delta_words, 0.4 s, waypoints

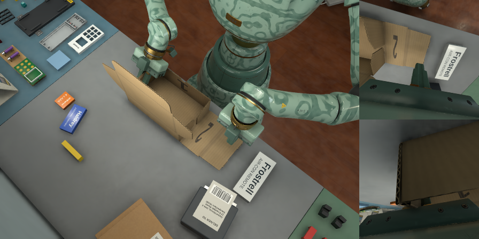R -126 904 535, -39 79 -47, 76 -1 -65, 9. L 156 832 314, -8 99 -8, 75 1 -66, 0. Base. Camera 935, 1 91 41, 100 -1 0

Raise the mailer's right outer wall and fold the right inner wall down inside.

R left 2 down 6 away 1 tipnear 1 tipleft 1 close 9 L right 25 down 2 near 19 tipaway 5 tipright 4 open 1 B500500500
